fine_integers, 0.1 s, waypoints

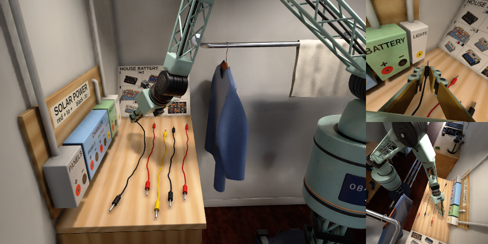R 31 -905 111, -39 -68 -62, -87 50 1, 14. Base. Camera 935 -405 541, -87 -26 -41, -28 96 -2
3055,-90503,11075,11547,-19826,5573,1444,0,0,0

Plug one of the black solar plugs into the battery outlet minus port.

3513,-89493,11663,14093,-18601,6924,17,5,-2,4
